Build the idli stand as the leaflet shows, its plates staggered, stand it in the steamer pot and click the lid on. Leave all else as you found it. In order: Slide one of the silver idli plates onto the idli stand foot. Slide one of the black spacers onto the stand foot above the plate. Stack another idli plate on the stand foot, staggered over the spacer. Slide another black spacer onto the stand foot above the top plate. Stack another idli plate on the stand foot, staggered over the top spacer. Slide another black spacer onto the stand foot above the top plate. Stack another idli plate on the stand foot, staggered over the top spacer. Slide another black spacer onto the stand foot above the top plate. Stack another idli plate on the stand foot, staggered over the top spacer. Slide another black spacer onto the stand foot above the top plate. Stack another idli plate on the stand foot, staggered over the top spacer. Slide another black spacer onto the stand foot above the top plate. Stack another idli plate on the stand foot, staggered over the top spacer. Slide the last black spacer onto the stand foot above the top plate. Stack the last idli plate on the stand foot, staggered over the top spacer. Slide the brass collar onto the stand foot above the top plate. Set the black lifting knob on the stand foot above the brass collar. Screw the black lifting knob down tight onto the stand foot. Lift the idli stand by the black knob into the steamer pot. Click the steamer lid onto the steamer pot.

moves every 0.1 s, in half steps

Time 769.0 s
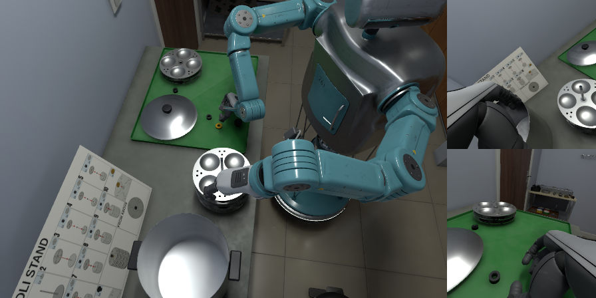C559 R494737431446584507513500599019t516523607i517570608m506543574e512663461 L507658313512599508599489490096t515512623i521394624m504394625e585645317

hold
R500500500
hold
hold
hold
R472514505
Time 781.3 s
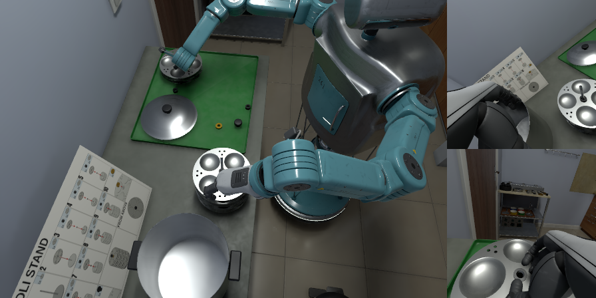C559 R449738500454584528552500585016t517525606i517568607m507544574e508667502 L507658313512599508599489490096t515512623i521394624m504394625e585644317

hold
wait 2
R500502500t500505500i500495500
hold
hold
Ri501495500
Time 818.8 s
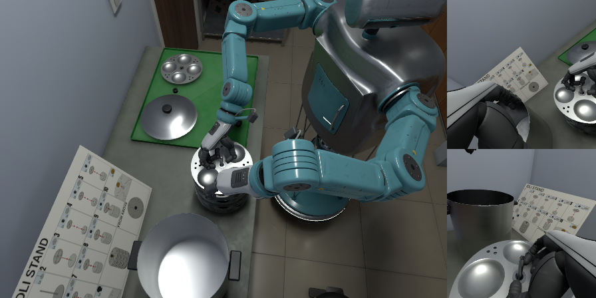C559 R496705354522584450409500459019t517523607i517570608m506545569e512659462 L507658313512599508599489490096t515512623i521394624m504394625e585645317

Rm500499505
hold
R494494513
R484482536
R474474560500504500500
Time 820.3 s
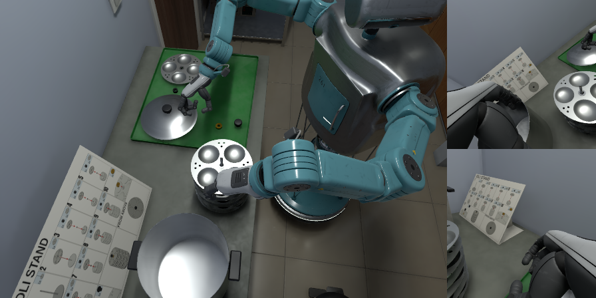C559 R474710408511584447402500480018t517524606i517570608m506543574e510661509 L507658313512599508599489490096t515512623i521394624m504394625e585645317

R462532599500514500500
R465536600501514497500
R462532599500512500500
R462532599500512500500
R462532599500514500500
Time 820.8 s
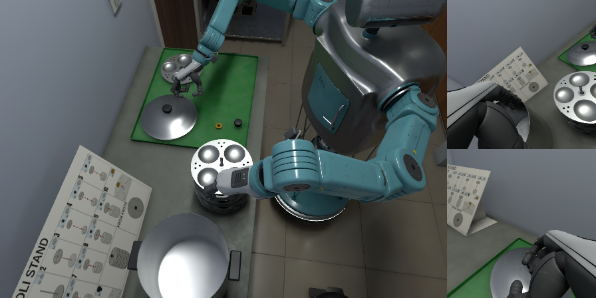C559 R464718435504584445400500492018t517524606i517570608m506543574e518666528 L507658313512599508599489490096t515512623i521394624m504394625e585644317

R462534599500514500500e531508546
R462534599502514499500
R462532599500514500500
R464532598500514500500
R464536598500512500500
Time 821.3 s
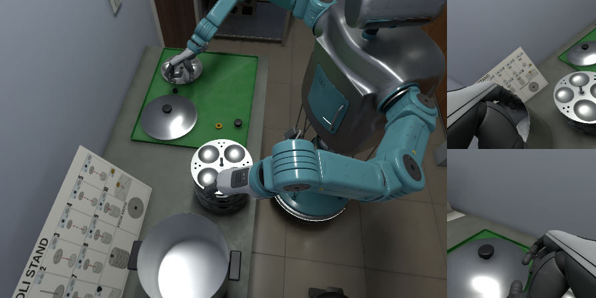C559 R453727461498584445400500505018t517524606i517570608m506543574e527669539 L507658313512599508599489490096t515512623i521394624m504394625e585645317

R464542594500512500500
R468546582500512500500
R477544565502512499500
R485532543
R493514520501504502500
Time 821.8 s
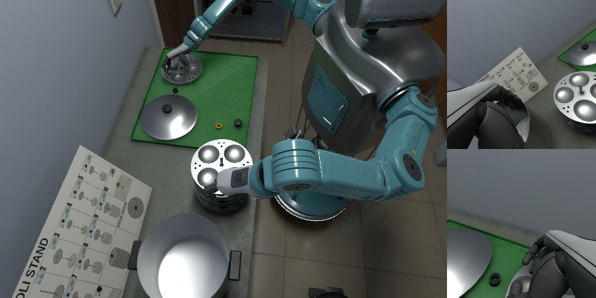C559 R446738480493584446401501514018t517524606i517570608m506543574e530673542 L507658313512599508599489490096t515512623i521394624m504394625e585645317

hold
hold
hold
R497510477
R495522457
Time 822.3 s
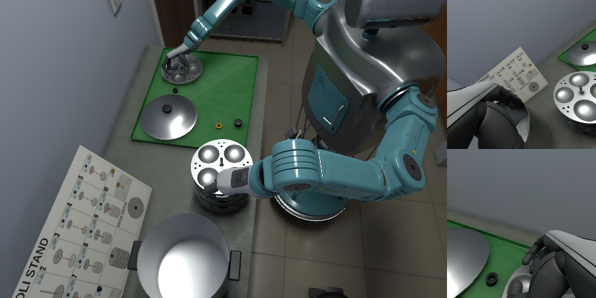C559 R445739480492584446401500515018t517524606i517570608m506543574e529673541 L507658313512599508599489490096t515512623i521394624m504394625e585645317

R494528447e469506467
R494526448e472510468
R497526460
R497530477
R498528490
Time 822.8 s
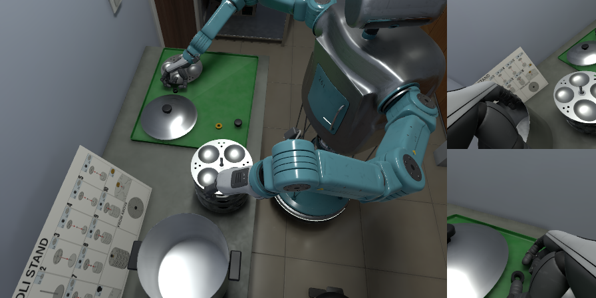C559 R444746469492584446401500515018t517524606i517570608m506543574e523677534 L507658313512599508599489490096t515512623i521394624m504394625e585645317

R500524496
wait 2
R500500500
hold
Rt500503500i500497499
Rt501505500i501495499
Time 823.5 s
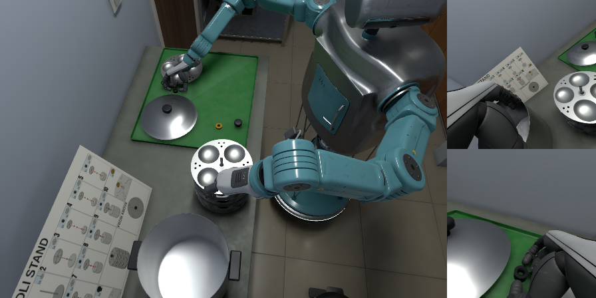C559 R444750468492584446401500515018t517524606i517570608m506543574e522679533 L507658313512599508599489490096t515512623i521394624m504394625e585645317

Ri501495500
Ri501495500
Ri500495500
Rt500502500i500495500
Rt500502500i500495500
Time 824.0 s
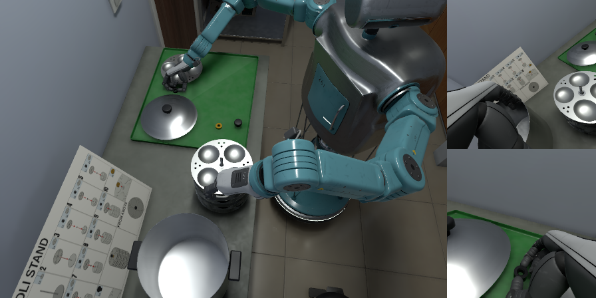C559 R444750468492584446401500515009t518529606i518562608m506543574e522679533 L507658313512599508599489490096t515512623i521394624m504394625e585645317

Rt500500499i500499499
Rt500502498i501498498m500500498
Rt500505498i501496497m500500497
Rm500500497
Rt500506498i501493497m500500497
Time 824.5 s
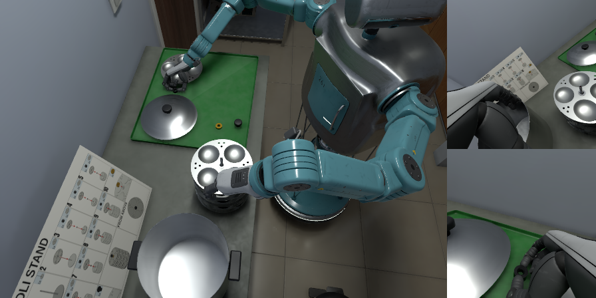C559 R444750468492584446401500515008t518530606i518562607m506544571e522679533 L507658313512599508599489490096t515512623i521394624m504394625e585645317

R500494500m500500497
R501470497m500500497
R503446492m500500497
R514438466
R529442437m500500497
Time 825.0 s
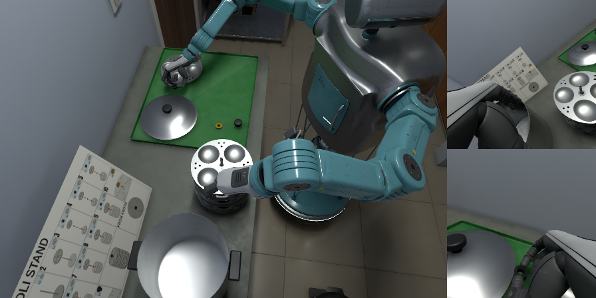C559 R446739463492584446401500515007t518531606i518562608m506544566e523675535 L507658313512599508599489490096t515512623i521394624m504394625e585645317

R536446417
R539448409e479482474
R541450408m500501498
R541452408
R541452408
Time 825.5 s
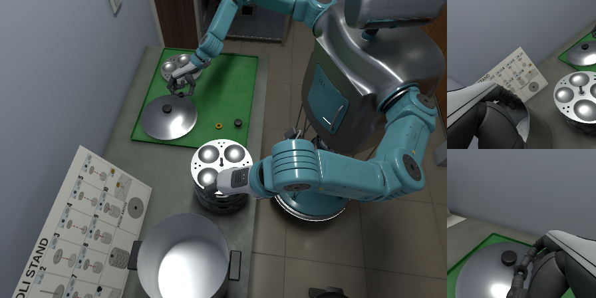C559 R457725439492584446401500515008t518531606i518562608m506545563e518671527 L507658313512599508599489490096t515512623i521394624m504394625e585645317

R541452408
R541450408e471476443
R541450408e471472434
R541450408500498500500e474474431
R541450408e478474423
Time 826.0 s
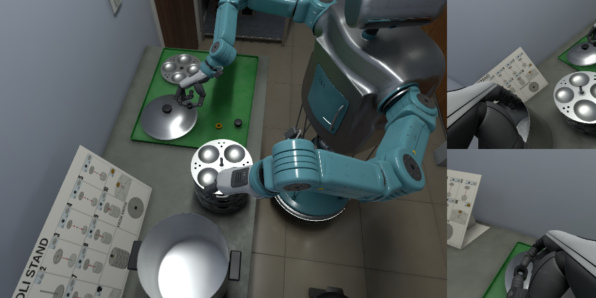C559 R468712415492584446401500514008t518531606i518562608m506545563e510666511 L507658313512599508599489490096t515512623i521394624m504394625e585645317

R541452408e481474421
R540450406e486470417
R541452408
R541450408
R541452408
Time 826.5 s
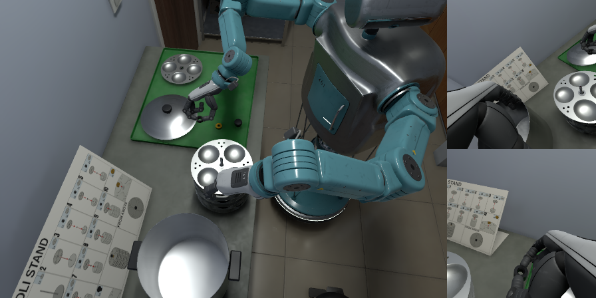C559 R479699390492584446401500514008t518531606i518562608m506545563e507658488 L507658313512599508599489490096t515512623i521394624m504394625e585645317

R541452408
R541454408
R542458406
R541474404
R542492406
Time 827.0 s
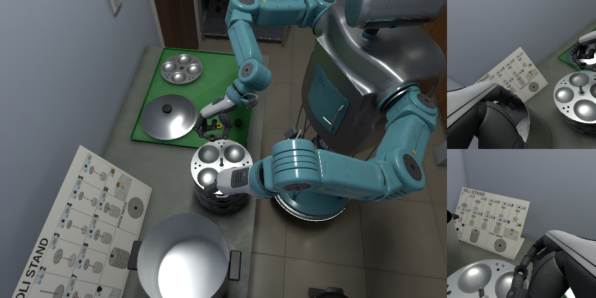C559 R491689365492584447401500514008t518531606i518562608m506545563e513652463 L507658313512599508599489490096t515512623i521394624m504394625e585645317

R536504419
R529508437
R516506464
R506502487
hold
